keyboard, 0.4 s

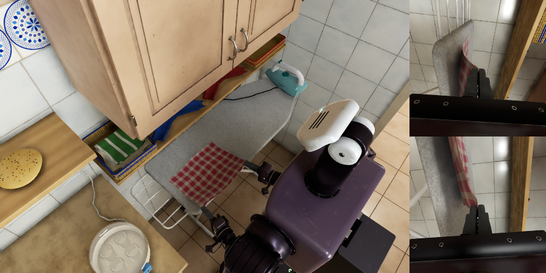R 184 1193 694, -80 10 60, -8 -99 7, 2. L -21 1194 467, -60 10 79, -8 -99 7, 1. Base. Camera 2140, -1 81 58, 100 2 0

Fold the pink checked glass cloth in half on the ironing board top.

R> d4 r48 w2 x2 L> d3 r49 w3 x1
